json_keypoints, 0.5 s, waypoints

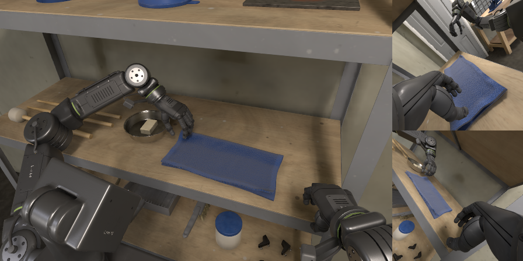R 289 -337 106, 35 13 -93, 87 33 37, 32, tips 13 17 104, 17 62 105, 4 61 105, -10 62 102, -23 63 92. L 490 39 58, -1 -15 -99, 8 98 -15, 31, tips 12 -18 104, 18 -61 106, 3 -61 105, -10 -61 103, -24 -62 92. Camera -87 -274 558, 73 32 -60, 37 -93 -5
{"right": {"points": [247.3, -352.7, 217.0, 266.2, -345.0, 95.9, 311.6, -328.0, 115.4], "thumb": [12.8, 16.9, 104.4], "index": [17.4, 62.0, 105.0], "middle": [3.5, 61.5, 105.0], "ring": [-10.2, 61.8, 102.1], "little": [-23.2, 63.4, 91.5]}, "left": {"points": [491.8, 57.0, 176.8, 492.2, 63.9, 54.3, 488.0, 13.9, 62.0], "thumb": [12.1, -17.6, 104.2], "index": [17.5, -60.7, 105.5], "middle": [3.0, -61.1, 105.3], "ring": [-10.5, -60.9, 102.5], "little": [-23.7, -62.1, 91.9]}}

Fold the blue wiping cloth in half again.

{"right": {"points": [247.5, -352.3, 217.0, 266.3, -344.8, 95.9, 311.9, -327.7, 115.4], "thumb": [12.8, 17.6, 104.4], "index": [17.5, 62.7, 105.1], "middle": [2.9, 61.9, 105.0], "ring": [-10.2, 61.9, 102.0], "little": [-23.6, 63.5, 91.8]}, "left": {"points": [494.2, 60.7, 130.2, 494.4, 67.8, 7.8, 490.6, 17.7, 15.4], "thumb": [12.1, -17.7, 104.2], "index": [17.6, -60.9, 105.6], "middle": [3.0, -60.9, 105.2], "ring": [-10.4, -61.0, 102.5], "little": [-23.6, -62.2, 91.8]}}
